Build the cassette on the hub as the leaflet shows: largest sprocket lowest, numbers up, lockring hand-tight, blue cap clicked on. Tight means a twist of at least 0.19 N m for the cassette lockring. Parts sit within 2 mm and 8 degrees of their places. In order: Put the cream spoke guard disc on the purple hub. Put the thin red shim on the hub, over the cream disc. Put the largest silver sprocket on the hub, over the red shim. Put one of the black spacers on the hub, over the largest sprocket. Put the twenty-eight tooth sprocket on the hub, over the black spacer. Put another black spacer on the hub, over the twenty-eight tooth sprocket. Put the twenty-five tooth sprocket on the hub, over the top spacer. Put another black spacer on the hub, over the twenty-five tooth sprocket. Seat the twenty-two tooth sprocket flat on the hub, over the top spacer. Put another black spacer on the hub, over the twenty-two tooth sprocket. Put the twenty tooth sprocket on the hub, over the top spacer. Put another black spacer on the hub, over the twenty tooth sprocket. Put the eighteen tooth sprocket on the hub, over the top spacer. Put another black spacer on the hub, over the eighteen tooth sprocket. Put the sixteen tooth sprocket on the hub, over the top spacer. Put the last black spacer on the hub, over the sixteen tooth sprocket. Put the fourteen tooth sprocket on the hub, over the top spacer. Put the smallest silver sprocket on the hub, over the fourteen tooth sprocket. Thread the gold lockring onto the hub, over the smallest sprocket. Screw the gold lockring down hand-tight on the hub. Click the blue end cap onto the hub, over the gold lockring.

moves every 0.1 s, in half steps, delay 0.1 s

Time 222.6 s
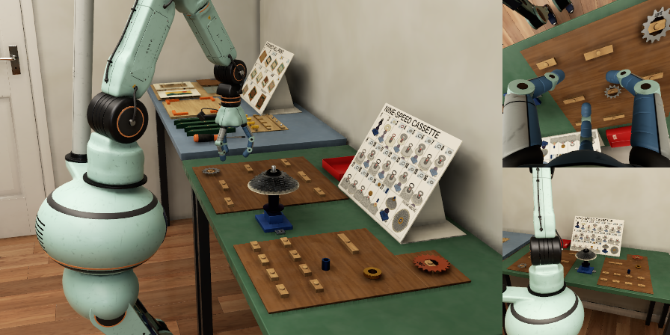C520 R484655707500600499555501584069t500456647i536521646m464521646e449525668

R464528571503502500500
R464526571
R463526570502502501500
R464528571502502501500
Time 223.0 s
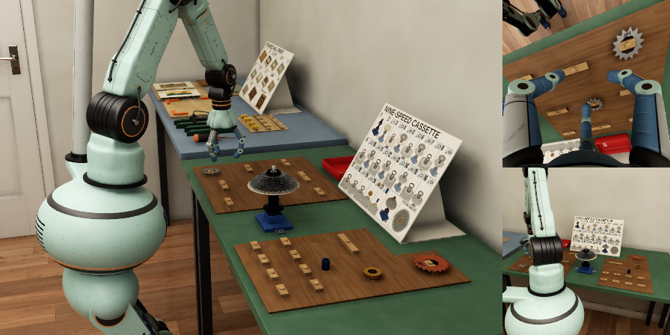C520 R476661722500600500556500583071t500456647i537522646m462522646e449530679

R465530570502502501500
R466534565502502501500
R470538558
R480542538501502498500
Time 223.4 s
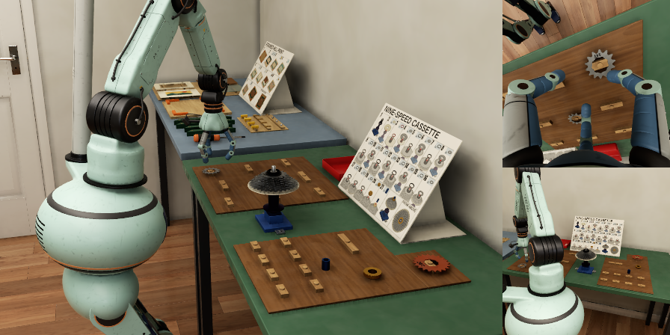C520 R469668737500600499557501582071t500456647i537522646m462522646e449538690

R491538518
R498522506502500501500
R500508500
hold
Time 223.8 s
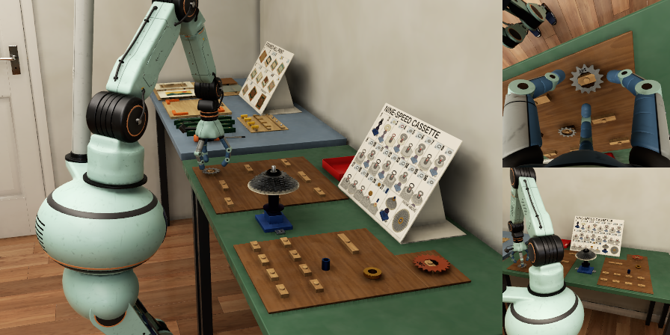C520 R467674741500600500558500581071t500456647i537522646m462522646e449541694

hold
R500512500
R500524500
R500528500
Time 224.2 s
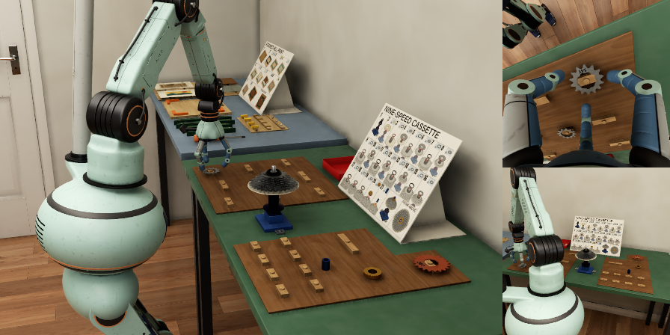C520 R467676741500600500558500582071t500456647i537522646m462522646e450543695

R500526500
R500516500
hold
hold
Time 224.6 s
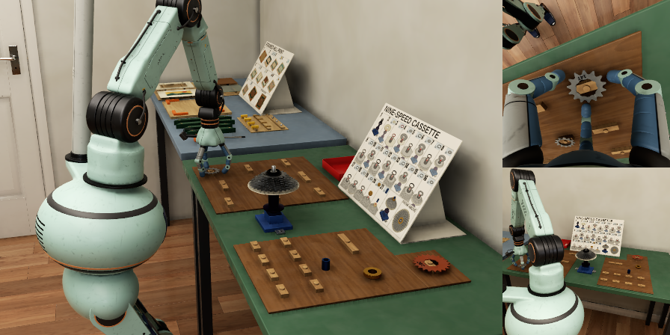C520 R467680741500600500558500582071t500456647i537522646m462522646e451545697

hold
R500498500
hold
hold
hold
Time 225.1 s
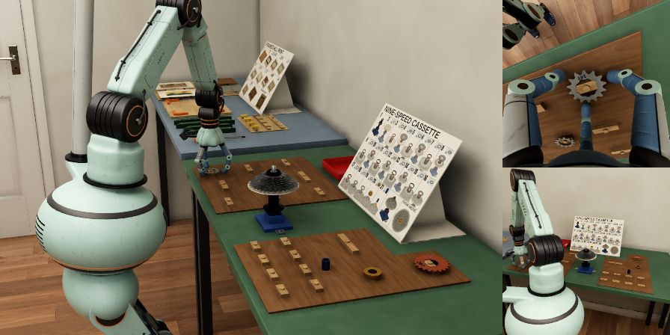C520 R467680741500600500558500582071t500456647i537522646m462522646e451545697

Rt500505500i496497500m504498500
hold
Rt500505500
Rt500505500i496498500m504498500
Rt500505500i496498500m504498500
Rt500505500i496498500m504498500
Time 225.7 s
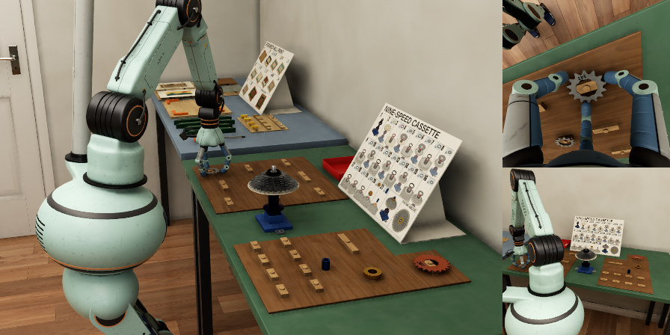C520 R467680741500600500558500582060t500462647i533519646m467519646e451545697

Rt500505500i496498500m504498500
Rt500502500i498499500m502499500
Rt500503499i497498499m503498499
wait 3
R500484500
R501466498
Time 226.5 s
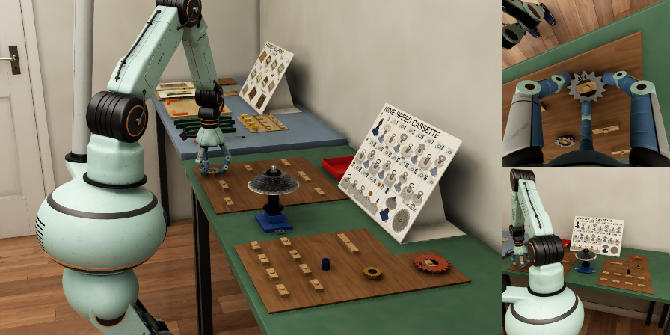C520 R467680741499600500558500582056t500465647i531518646m468519646e451544696

R505444491
R512430479
R526438451
R539452421
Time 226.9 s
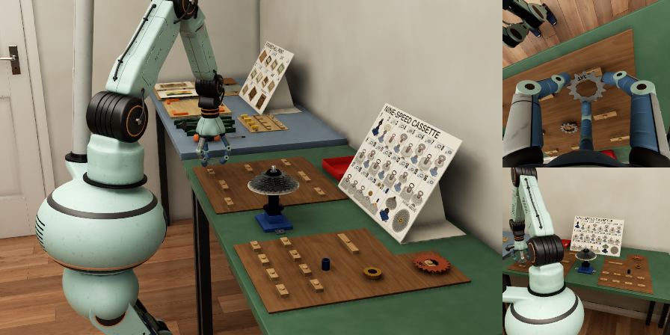C520 R469667737500600500558500582056t500465647i531518646m468519646e449535687

R548462408500498500500
R548464408
R548464408
R548464408
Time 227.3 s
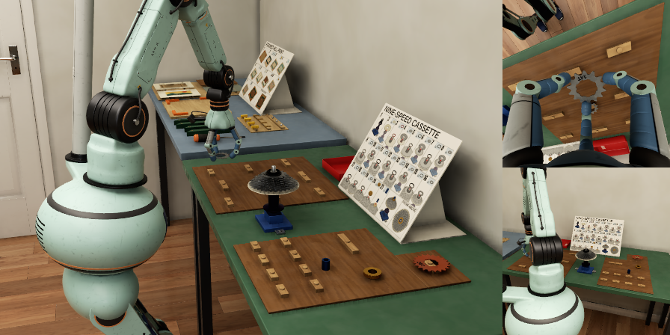C520 R479659718500600501557499582056t500465647i531518646m468519646e449527671

R547464405
R547466405
R549466406
R549464406
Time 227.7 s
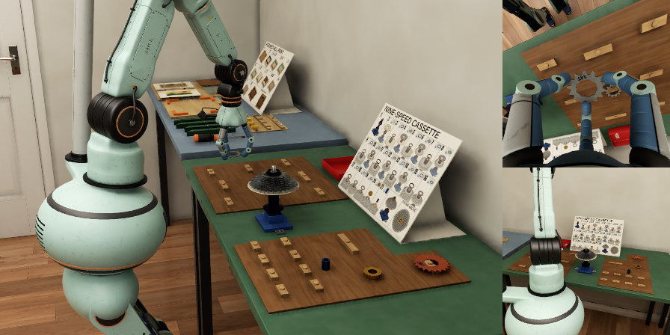C520 R489651697500600501557499582056t500465647i531518646m468519646e447521658

R549464406
R549466406498498499500
R549466406
R549464406
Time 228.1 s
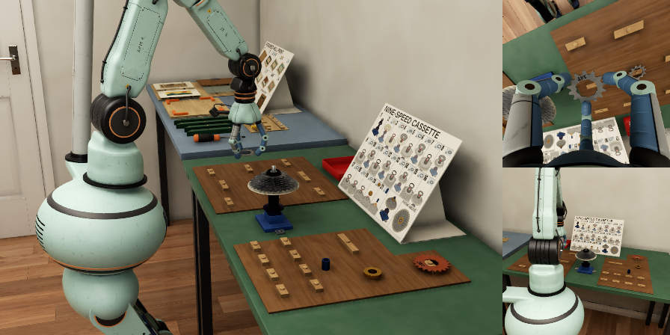C520 R499643676500600501556499583056t500465647i531518646m468519646e444519649

R550466404
R550470404
R547480405495498491500
R541494413492498484500
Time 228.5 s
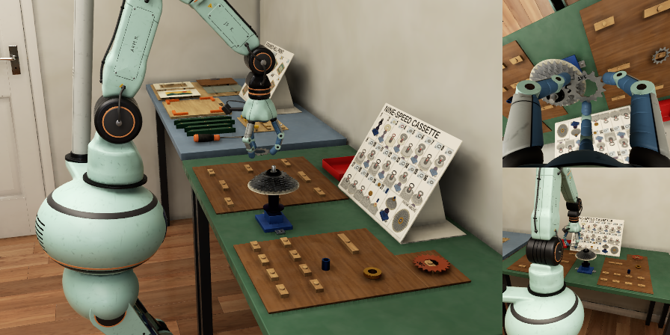C520 R509636655501600501556499583056t500465647i531518646m468519646e443518644

R529512434492500484500
R519528456494500488500
R511536480
R505536494497500498500
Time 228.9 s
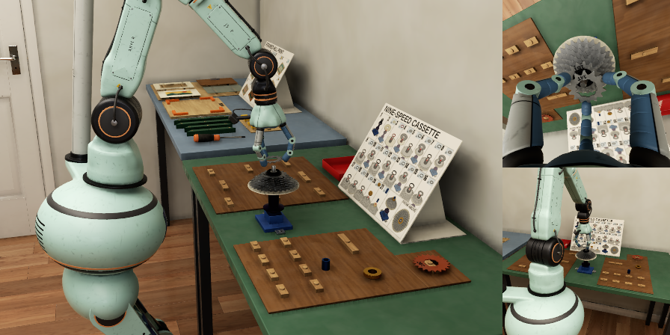C520 R515640643510599497555496583056t500465647i531518646m468519646e446519642

R501522498
R500508500
hold
hold
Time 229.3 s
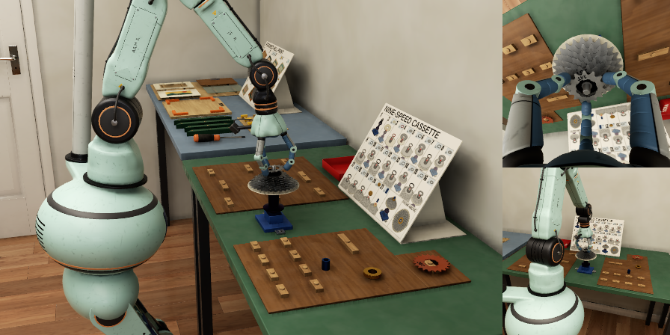C520 R515644642511599496555497583056t500465647i531518646m468519646e448519643

R499504502
R499506502502500501500
R500506500502498501500
R500504500500496500500
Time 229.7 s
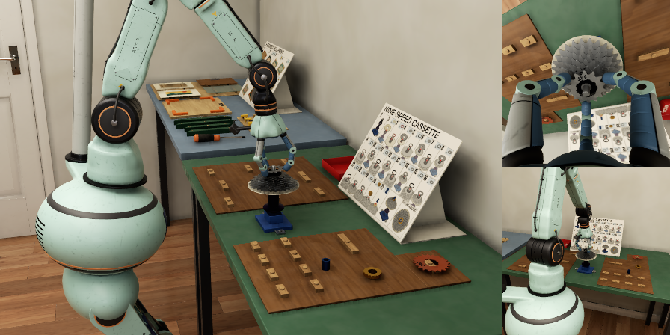C520 R515645643511599497555497583056t500465647i531518646m468519646e449520643

R500502500500500500500
R500500500500504500500
R501500498500506500500
R503500500500506500500
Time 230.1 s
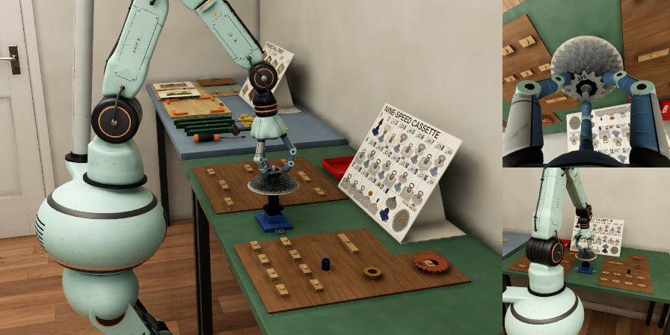C520 R515645643511599497556497583056t500465647i531518646m468519646e450520643

R503500500500502500500
R503500500500496500500
R503500500502496507500
R503500500503498512500
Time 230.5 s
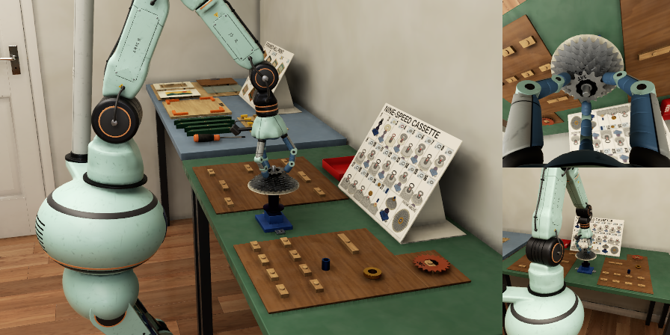C520 R516645642510599497556497583056t500465647i531518646m468519646e451520643

R503502500503500515500
R503502500504500514500
R500502500503500510500
hold
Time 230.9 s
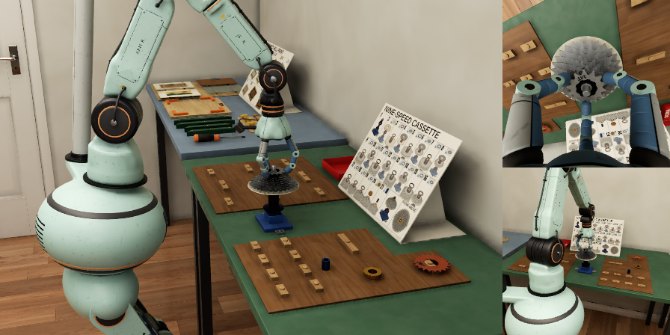C520 R516645642500600500556500583056t500465647i531518646m468518646e455522642

hold
Rt500502500i497499500m503499500
Rt500501500i499500500m501500500
Rt500499500i501501500m499501500
Rt500497500i503501500m497501500
Rt500495500i505502500m496502500
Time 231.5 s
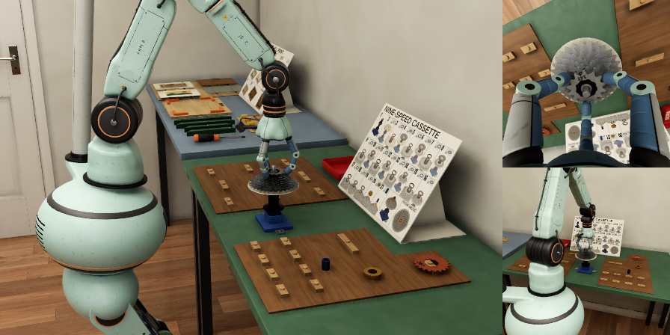C520 R516646642499600500556501583058t500464647i532519647m467519646e455522642

Rt500493500i505502500m494503500
Ri504502500m497502500
hold
hold
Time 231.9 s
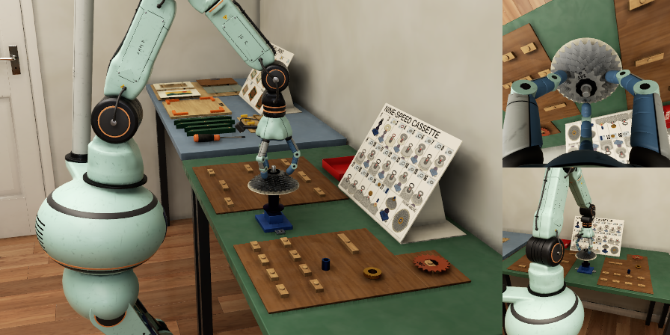C520 R516645642499600500556501583068t500458647i536521647m463522646e455522642

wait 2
Rt500494502i505503502m495503502
Rt500483503i516509503m484509503
Rt500471502i527516502m473515502
Rt500468498i528517498m472516498
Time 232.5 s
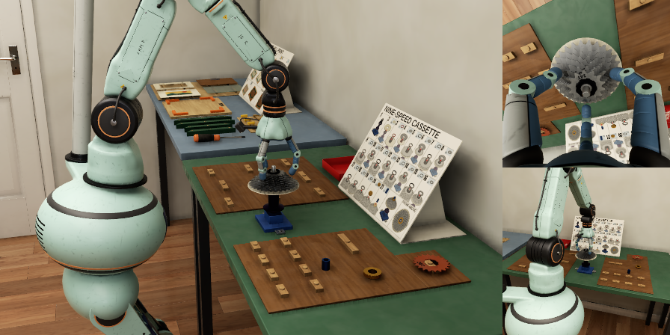C520 R516645642499600500556501583101t500441650i551529650m449529650e455522642

Rt500479497i520512497m480512497
Rt500487497
hold
hold
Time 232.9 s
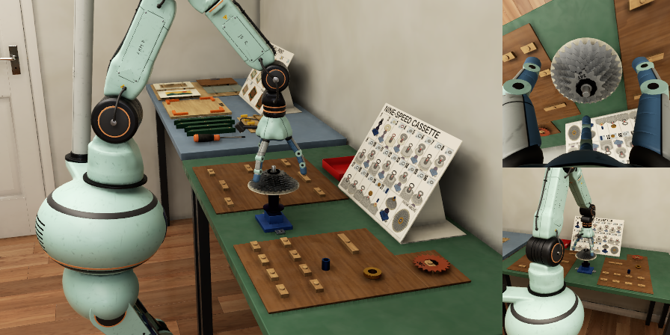C520 R516645642499600500556501583142t500419647i570541647m430541647e455522642

Rt500501500
R500496500t500501500
R500480500501500498500
R500464503t500507500i494496500m506496500
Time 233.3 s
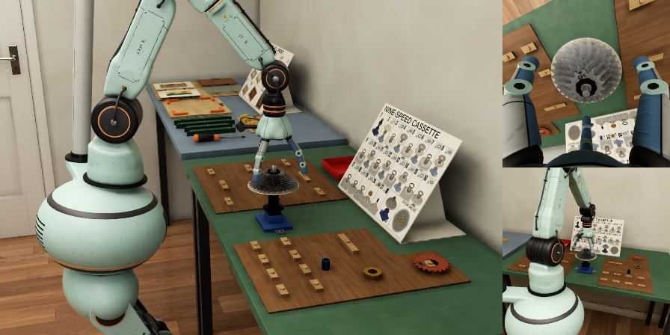C520 R516644643499600500556500583142t500418647i571541647m429541647e454521642

R500456513501498498500t500512500i490494500m510494500
R499458527500496500500t500511500m510494500
R496476540500494500500t500509499i492495499m509495499
R496492548500494500500t500506499i491495499m509494499
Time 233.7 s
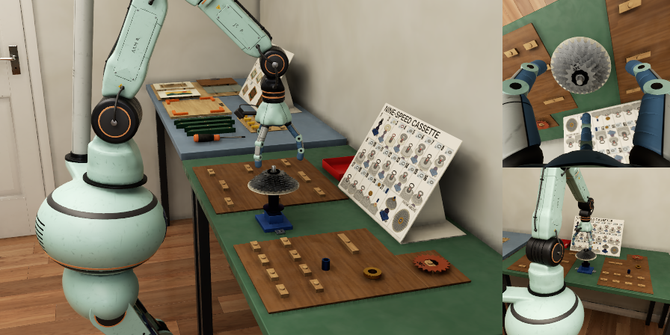C520 R515636648500600500554500584122t500431647i560535647m440535647e448519643

R496502550500494500500t500505500i491495500m509494500
R497506552500494500500t500506500i490494500m510494500
R497512549t500507500i489494500m511494500
R496516550502496501500t500508500i490494500m511494500
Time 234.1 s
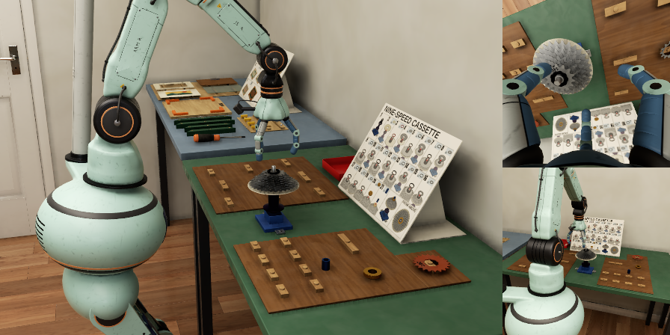C520 R515637659500600500551500586099t500438647i549528647m452528647e449520646

R496518548t500508500i490494500m511494499
R496520548t500508500i490494496m511494495
R496522548500498500500t500508500i490494492m510494491
R495522545t500509500i490494489m505497494
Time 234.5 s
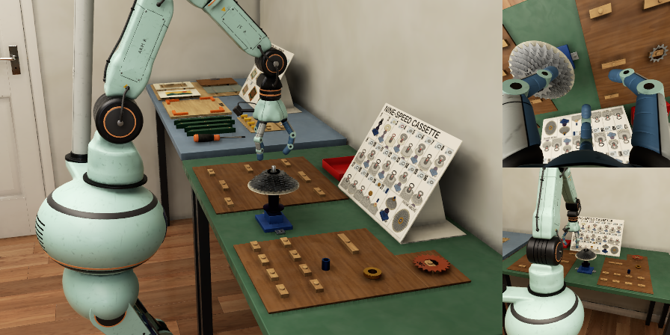C520 R514641669500600500549500587073t500448647i536521643m466520642e452522650

R495522545t500510497i496497494m504498494
R497522546t500512493i497498496m502499496
R497524546501498498500t500512490
R495522545t500506494
